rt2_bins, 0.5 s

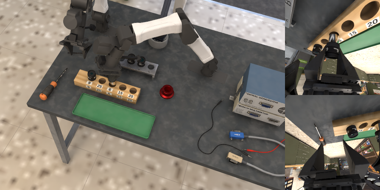R 357 -248 117, 53 9 -85, -16 99 1, 60. L 378 -66 94, 27 -28 -92, 74 68 1, 37. Camera 1073 329 1181, -52 -18 -84, -43 90 8

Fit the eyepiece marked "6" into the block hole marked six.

0 128 128 128 128 128 128 51 130 127 117 127 126 129 164
